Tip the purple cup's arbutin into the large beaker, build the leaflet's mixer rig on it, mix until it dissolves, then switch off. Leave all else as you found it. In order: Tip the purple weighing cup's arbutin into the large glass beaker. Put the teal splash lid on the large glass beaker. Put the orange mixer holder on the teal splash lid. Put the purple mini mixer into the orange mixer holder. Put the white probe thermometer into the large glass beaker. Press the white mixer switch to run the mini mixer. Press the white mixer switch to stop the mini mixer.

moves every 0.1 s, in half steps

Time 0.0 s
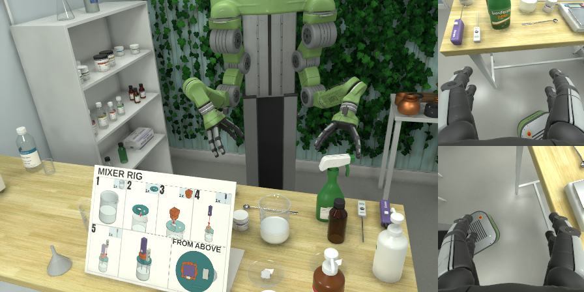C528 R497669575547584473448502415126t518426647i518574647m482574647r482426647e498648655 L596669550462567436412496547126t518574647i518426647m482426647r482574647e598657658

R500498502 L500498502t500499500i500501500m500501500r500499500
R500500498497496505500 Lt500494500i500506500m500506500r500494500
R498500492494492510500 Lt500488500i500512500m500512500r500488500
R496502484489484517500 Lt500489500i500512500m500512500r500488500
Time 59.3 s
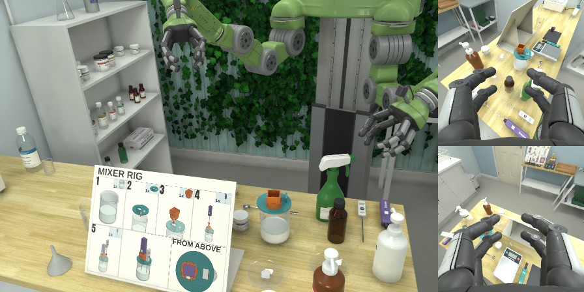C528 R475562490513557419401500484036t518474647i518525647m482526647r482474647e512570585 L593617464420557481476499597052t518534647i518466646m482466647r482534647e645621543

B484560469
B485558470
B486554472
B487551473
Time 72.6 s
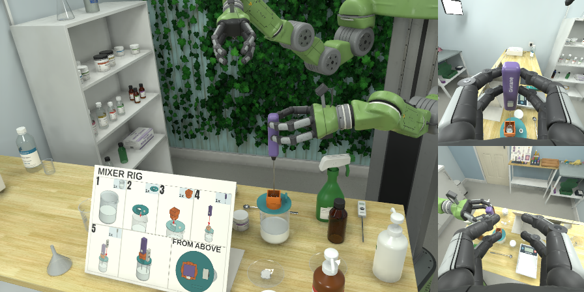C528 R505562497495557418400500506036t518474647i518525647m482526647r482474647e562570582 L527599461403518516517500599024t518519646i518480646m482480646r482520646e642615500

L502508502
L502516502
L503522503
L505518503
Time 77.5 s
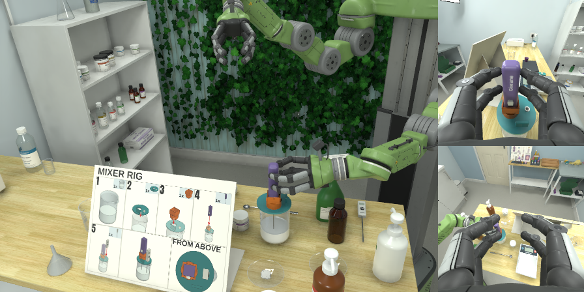C528 R505562497495557418400500506036t518474647i518525647m482526647r482474647e562570582 L527636461403518516517501599030t518522646i518477646m482477646r482522646e645631503

Lt500510500i500490500m500490500r500510500
hold
Lt500505500r500506500
L502498502t500502500
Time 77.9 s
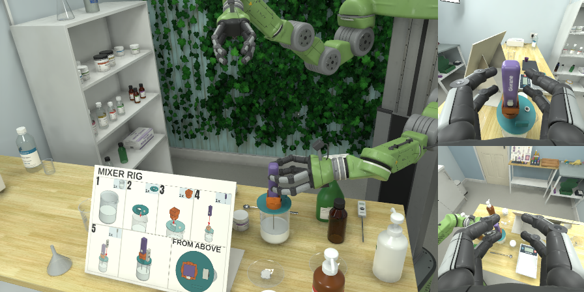C528 R505562498495557418400500506036t518474647i518525647m482526647r482474647e562570582 L527636461403518516517501599048t518532646i518468646m482468647r482532647e645631503

hold
hold
hold
R517510504501494506500 L524492499t500499500i500502500m500502500r500498500
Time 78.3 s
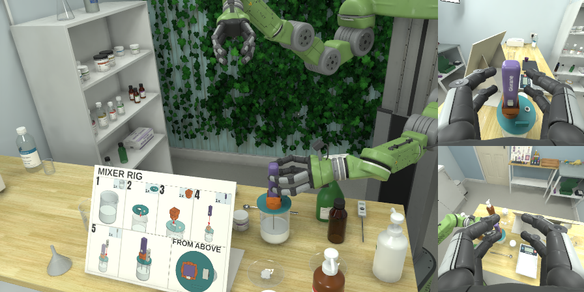C528 R505562497495557418400500506036t518474647i518525647m482526647r482474647e562570582 L527636461403518516517501599050t518533646i518467646m482467647r482533647e645631503

R532526505501488514500 L546484494t500493499i500510498m500510498r500490498
R548542505501480524500 L560472484499500494500t500499500i500502500m500503500r500497500
R561554505501472533500 L561456472499502486500t500493499i500510498m500511498r500489498
R575570503501464539500 L550434450496502472500t500502501i500497501m500496501r500504501
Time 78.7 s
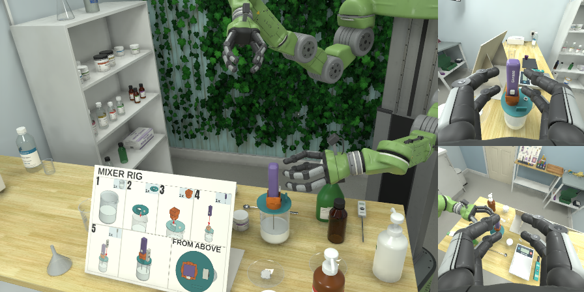C528 R513570498497558418402484492036t518474647i518526647m482526647r482474647e566583582 L538630457404522516517501599040t518529646i518473646m482474646r482526646e650631503

R583584504502458545500 L538422432493500461500r500504501
R590592506505454548500 L529418430494500458500
R592594510505452550500 L525426439495500460500
R596592515507450550500 L522438452495498468500
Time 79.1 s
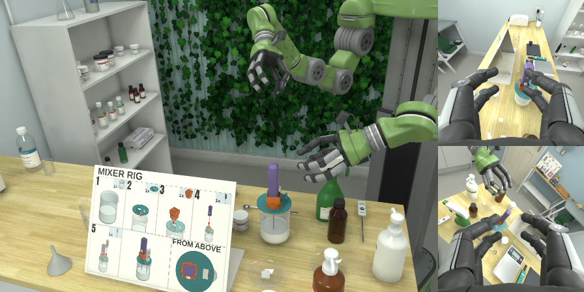C528 R531589499501559419420452464036t518474647i518526647m482526647r482474647e576605583 L544616443414548516518500598044t518530647i518470646m482470647r482530647e646608491

R597590519511450549500 L517454467495498479500
R597590521513450548500 L511474485497500488500
R597590519515450548500
R596590517517450547500
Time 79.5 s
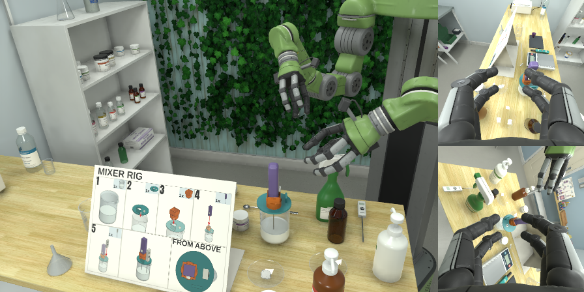C528 R551608503505567426458434437036t518474647i518526647m482526647r482474647e588620586 L546609438419557515518500598045t518530647i518470646m482469647r482530647e644596487

R594592517519448549500
R594592515517448549500
R591590512515450548500
R587590505513450548500
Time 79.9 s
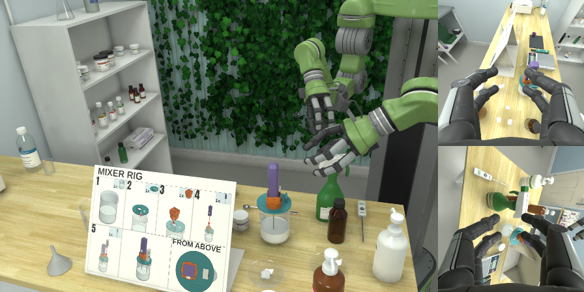C528 R571627506504577436508436423036t518474647i518526647m482526647r482474647e602634589 L546610438419557514518500598045t518530647i518470646m482469647r482530647e644597487

R584590499510450551500
R578588492506452552500
R573588487504454552500
R567588480500454555500
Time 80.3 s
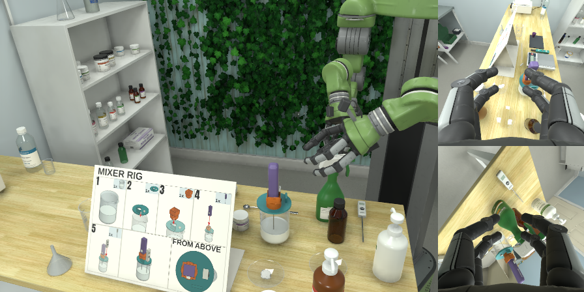C528 R587646504495580441556453431036t518474647i518526647m482526647r482474647e613649593 L546610438419557514517500598045t518530647i518470646m482469647r482530647e643597487

R561588478496456554500
R552584478496460552500
R545580480496462552500
R535570484498466544500
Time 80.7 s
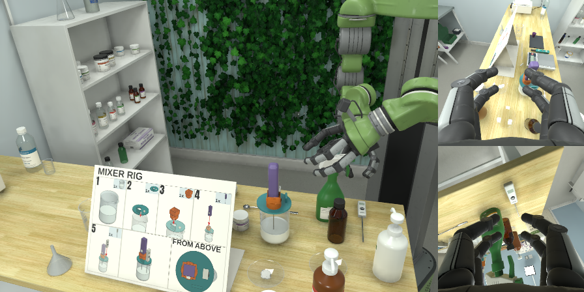C528 R598664498483575436587481454036t518474647i518526647m482526647r482474647e622661601 L546610438419557514517500598045t518530647i518470646m482469647r482530647e643597487

R526560490498472535500
R518544496500480525500
R512530499500488516500
R506514501500494508500
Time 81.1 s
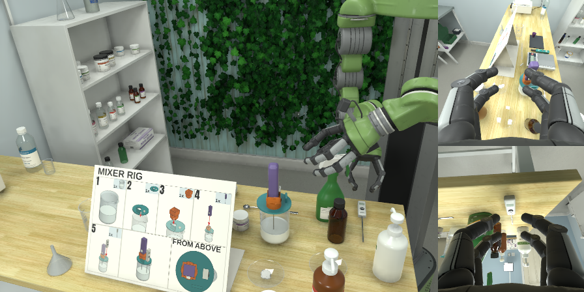C528 R602674496478571433595499468036t518474647i518526647m482526647r482474647e624664607 L546610438419557514517500598045t518530647i518470646m482469647r482530647e643597487

hold
hold
R500500502500500500500
hold
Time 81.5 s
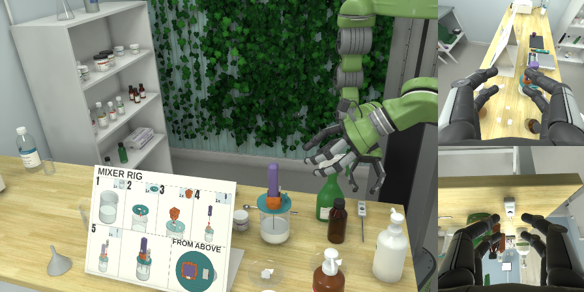C528 R603675496478571433595500469036t518474647i518526647m482526647r482474647e624665607 L546610438419557514517500598045t518530647i518470646m482469647r482530647e643597487

hold
L499498504
hold
hold
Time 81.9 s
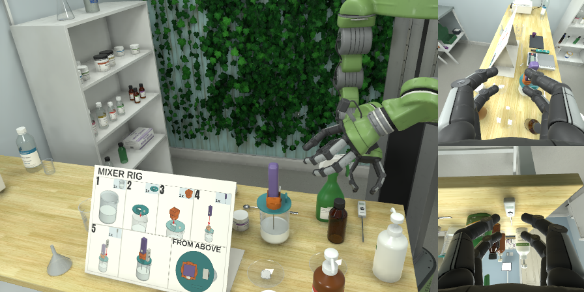C528 R603675496478571433595500469036t518474647i518526647m482526647r482474647e624665607 L546610438419557514517500598045t518530647i518470646m482469647r482530647e643597487

R501498504
hold
R499506496
R492520483500498500500
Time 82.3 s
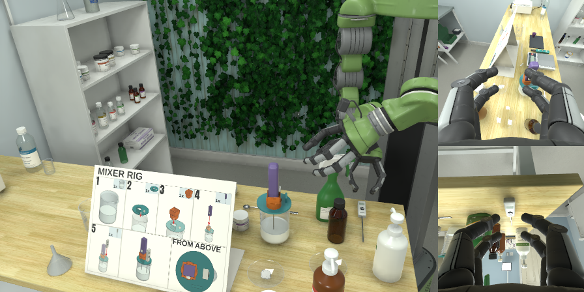C528 R602675496478571433595500469036t518474647i518526647m482526647r482474647e624665607 L546610438419557514517500598045t518530647i518470646m482469647r482530647e643597487

R488528476
R489530472
R490530474500498500500
R493526477
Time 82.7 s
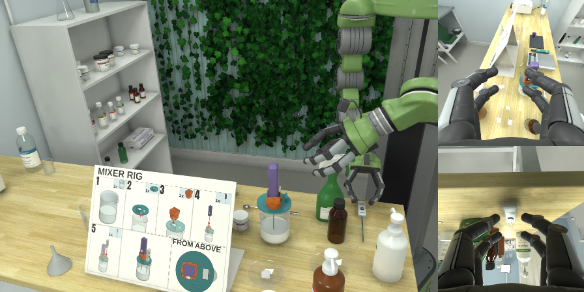C528 R600682490479571433595500470036t518474647i518526647m482526647r482474647e623665604 L546610438419557514517500598045t518530647i518470646m482469647r482530647e643597487

R497518486
R499506496
hold
R500498502 L501498506
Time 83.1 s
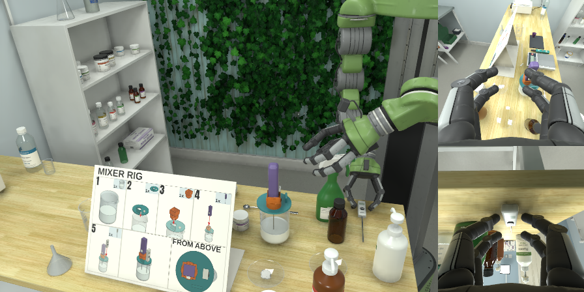C528 R599684488479571433596500471036t518474647i518525647m482526647r482474647e623665602 L546610438419557514517500598045t518530647i518470646m482469647r482530647e643597487

hold
hold
hold
hold
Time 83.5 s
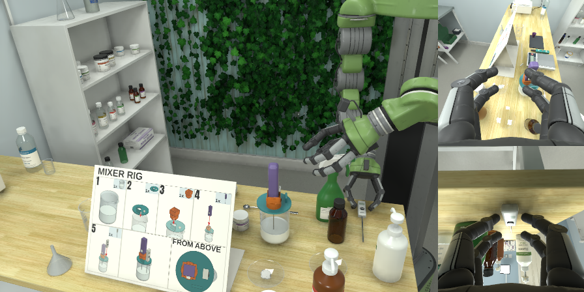C528 R599684488479571433596500471036t518474647i518525647m482526647r482474647e623665602 L546610438419557514517500598045t518530647i518470646m482469647r482530647e643597487

R497498505
hold
hold
hold
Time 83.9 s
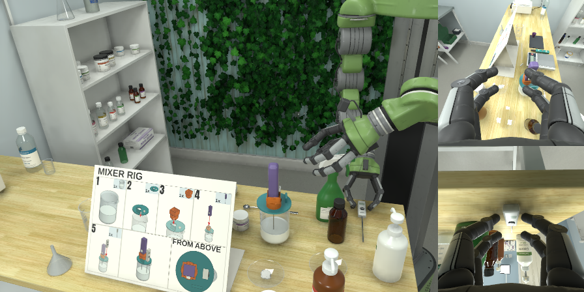C528 R599684488479571433596500471036t518474647i518525647m482526647r482474647e623665603 L546610438419557514517500598045t518530647i518470646m482469647r482530647e643597487

Rt500506500i500494500m500494500r500506500
Rt500511500i500490500m500489500r500511500
Rt500504499i500494499m500494499r500506499
Rt500502500i500499500m500499500r500501500
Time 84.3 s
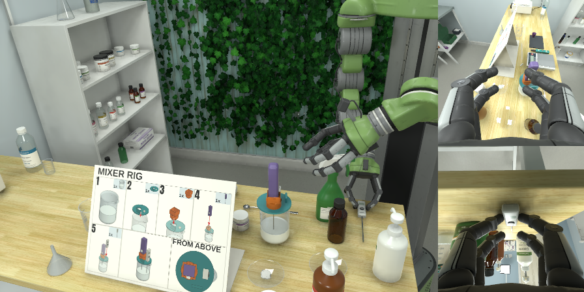C528 R599684488479571433596500471022t518481647i518519647m482518647r482482647e623665603 L546610438419557514517500598045t518530647i518470646m482469647r482530647e643597487

Rt500501500i500499500m500499500r500501500
Rt500508498i500491498m500492498r500508498
Rt500512496i500483494m500484494r500516494
Rt500515494i500479491m500481492r500519492
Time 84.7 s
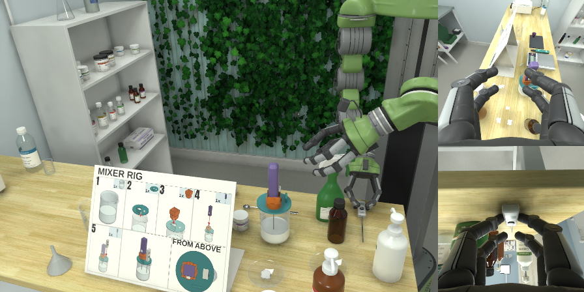C528 R599684488479571433596500471020t518483647i518518647m482511644r482489644e623665603 L546610438419557514517500598045t518530647i518470646m482469647r482530647e643597487

Rm500487494r500513494
Rt500515494i500479491
Ri500480492m500491497r500509497
hold
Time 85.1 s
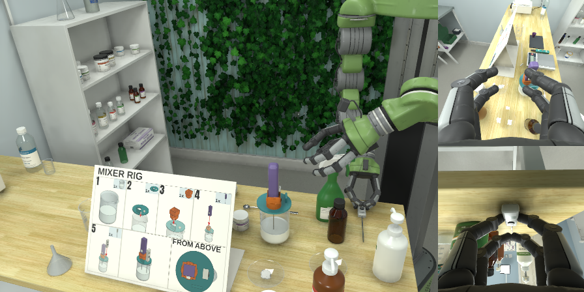C528 R599684488479571433596500471019t518483646i518518646m482506642r482494642e623665603 L546610438419557514517500598045t518530647i518470646m482469647r482530647e643597487

hold
Rm500508503r500492503
Rm500506502r500494502
Rm500506502r500494502
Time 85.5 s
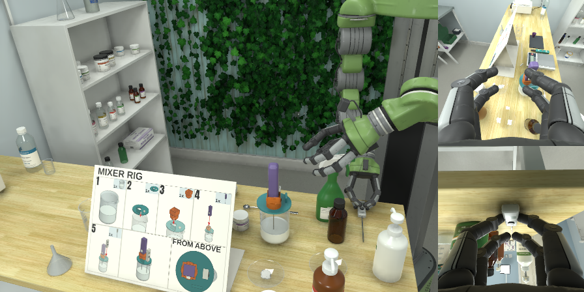C528 R599684488479571433596500471019t518483646i518518646m482510645r482490645e623665603 L546610438419557514517500598045t518530647i518470646m482469647r482530647e643597487

Rm500506501r500494501
Rm500506501r500494501
Rm500505501r500495501
Rm500506501r500494501
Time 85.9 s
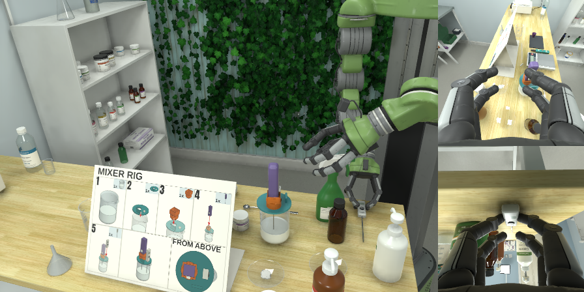C528 R599684488479571433596500471019t518483646i518518646m482516646r482484646e623665603 L546610438419557514517500598045t518530647i518470646m482469647r482530647e643597487

hold
hold
hold
R502474502498500498500 Lt500497500i500502500m500503500r500497500
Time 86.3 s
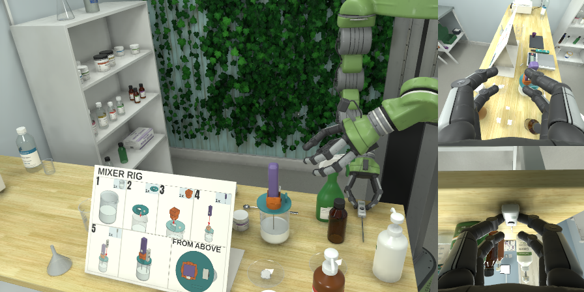C528 R599684488479571433596500471019t518483646i518518646m482520646r482480646e623665603 L546610438419557514517500598045t518530647i518470646m482469647r482530647e643597487

R505446503497502497500 Lt500494500i500505500m500505500r500495500
R513418505497508486500 Lm500505500r500495500
R525402509494516475500 Lt500494500i500505500m500505500r500495500
R531388509490524463500 Lt500494500i500504500m500505500r500495500
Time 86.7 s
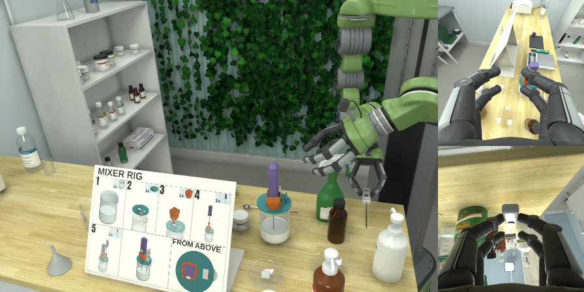C528 R602669488482571431593490465019t518483646i518518646m482520646r482480646e622662599 L546610438419557514517500598034t518524647i518475646m482475647r482525647e643597487

R531386509489530453500 Lt500494500i500504500m500505500r500495500
R524388507487536445500 Lt500494500i500504500m500505500r500495500
R513394503487538443500 Lt500494500i500504500m500505500r500495500
R500398500487540445500 Lt500494500i500504500m500505500r500495500
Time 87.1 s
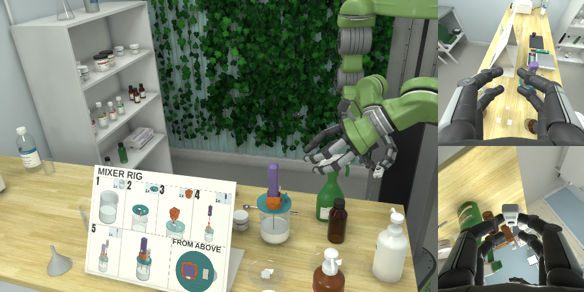C528 R607646489490569428572455447019t518483646i518518646m482520646r482480646e621655591 L546610438419557514517500598021t518516647i518479646m482481647r482519647e643597487

R487406497488542447500 Lt500494500i500504500m500505500r500495500
R472412494490542447500 Lt500494500i500504500m500505500r500495500
R459418491490544447500 Lt500494500i500504500m500505500r500495500
R444426490490544447500e466456461 Lt500494500i500504500m500505500r500495500
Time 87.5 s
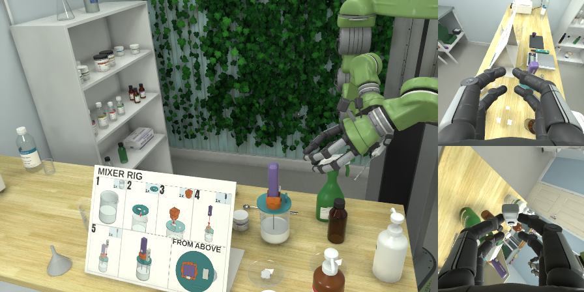C528 R602627487494566425530430436019t518483646i518518646m482520646r482480646e617645583 L546610438419557514517500598009t518508647i518484646m482486647r482513647e643597487

R434434489492546448500 Li500504500m500505500r500495500
R422442489493546450500 Li500504500m500505500r500495500
R415450489493546450500 Li500504500m500505500r500494500
R408458490495548450500 Li500505500m500505500
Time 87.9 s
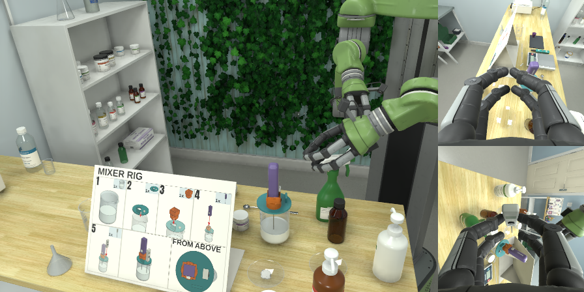C528 R586615484493564424481424438019t518483646i518518646m482520646r482480646e608635577 L546610438419557514517500598000t518504647i518489646m482492647r482507647e643597487

R402466492495548452500 Li500505500m500504500
R398476493495548452500 Li500505500
R398484493497550451500 Li500503500r500497499
R400494494499550451500 Lt500495498i500506498m500508497r500492497
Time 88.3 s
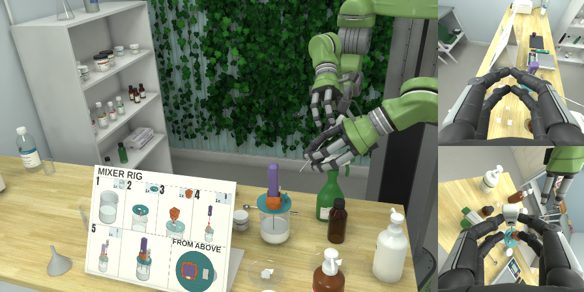C528 R564610482490566426436439454019t518483646i518518646m482520646r482480646e598625574 L546610438419557514517500598000t518505647i518492647m482493648r482507648e643597487

R405500495497548451500 Lt500496498i500504498m500506497r500493497
R408506494497548451500
R412510493497548453500
R421516494498546455500e458474489 Lt500496498i500505498m500507497r500493497
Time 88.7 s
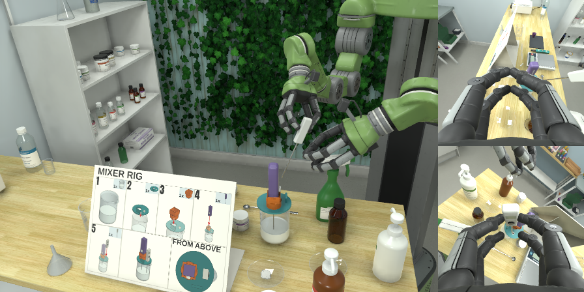C528 R544611480489569429407468483019t518483646i518518646m482520646r482480646e588617572 L546610438419557514517500598000t518504647i518492647m482494647r482506647e644597487

R432518491496544458500e462482488
R444518488496538464500
R457516489496530472500 Lm500506497r500494497
R470512493496522482500
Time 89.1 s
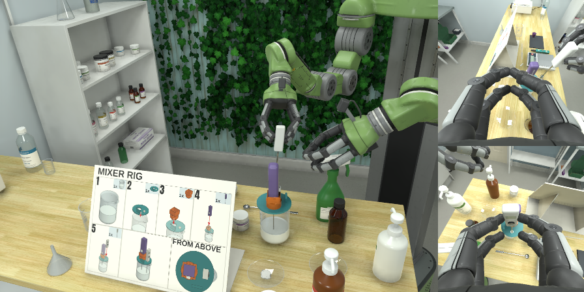C528 R531615478489571430401494510019t518483646i518518646m482520646r482480646e582613571 L546610438419557514517500598000t518504647i518492647m482494647r482506647e644597487

R480508494497514488500 Lt500497498
R491504498497508495500
hold
hold
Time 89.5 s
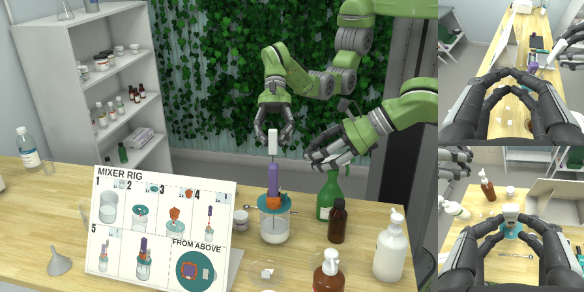C528 R528616477488570430402500517019t518483646i518518646m482520646r482480646e580612570 L546610438419557514517500598000t518505646i518492647m482494647r482506647e644597487

Li500504498
Lr500495498
Lm500505498
Lm500505497r500495497
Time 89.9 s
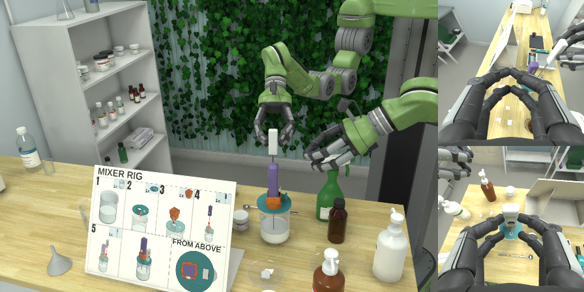C528 R528616477488570430401500517019t518483646i518518646m482520646r482480646e581612570 L546610438419557514517500598000t518505646i518492647m482494647r482506647e644597487

hold
hold
Lt500497499
Lr500496498
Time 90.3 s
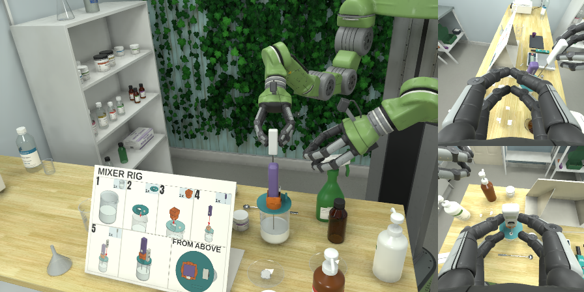C528 R528616477488570430401500517019t518483646i518518646m482520646r482480646e581612570 L546610438419557514517500598000t518505646i518492646m482494646r482506646e644597487

Lm500504498
hold
R503504503502498498500 Li500503498
R504514501
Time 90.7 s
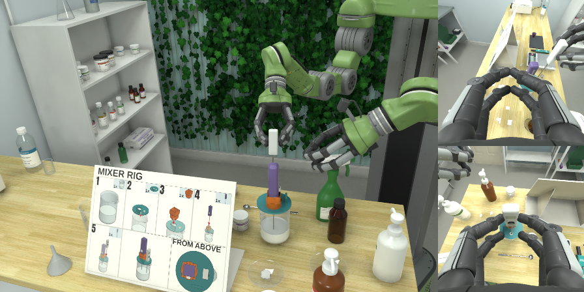C528 R528617477488570430401500517019t518483646i518518646m482520646r482480646e580612570 L546610438419557514517500598000t518505646i518492646m482493646r482506646e644597487

R504522501 Lt500498498
R503524503
R503520503
R501520504
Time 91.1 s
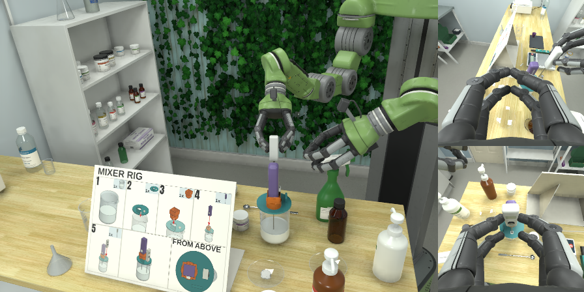C528 R529622477489571430401501516019t518483646i518518646m482520646r482480646e581615571 L546610438419557514517500598000t518505646i518492646m482493646r482506646e644597487

R503514503
R501506504 Lr500496498
hold
hold
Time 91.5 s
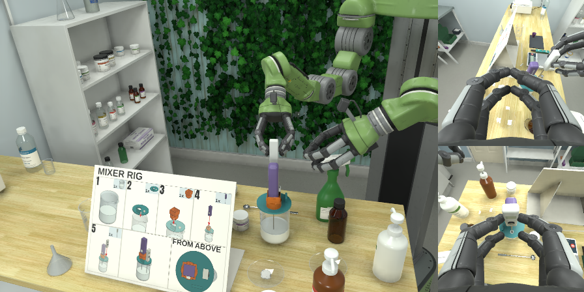C528 R529624477489571430401501516019t518483646i518518646m482520646r482480646e581616571 L546610438419557514517500598000t518505646i518492646m482494646r482506646e644597487

hold
R502518502
R502538502 Lt500497499
R503556503 Lm500503498
